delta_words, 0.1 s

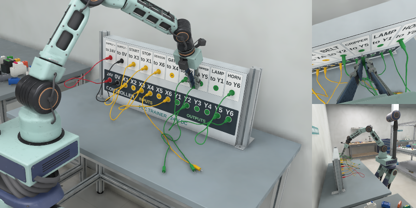R 194 546 1446, 29 86 42, 82 0 -58, 11. Base. Camera 796, 2 41 91, 100 -6 0

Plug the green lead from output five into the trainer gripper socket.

R right 1 up 1 close 11 B500500500
